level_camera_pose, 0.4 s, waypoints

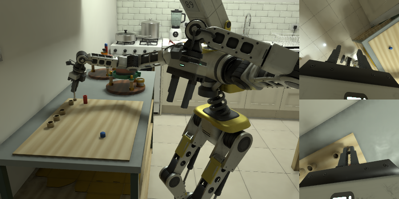R -433 498 1390, -33 94 11, 30 0 95, 9. L 89 281 699, -24 95 -19, -63 0 77, 50. Base. Camera 575, 1 37 93, 100 -2 0
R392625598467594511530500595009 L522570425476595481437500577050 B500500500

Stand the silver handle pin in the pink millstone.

R393614600467594511530500595000
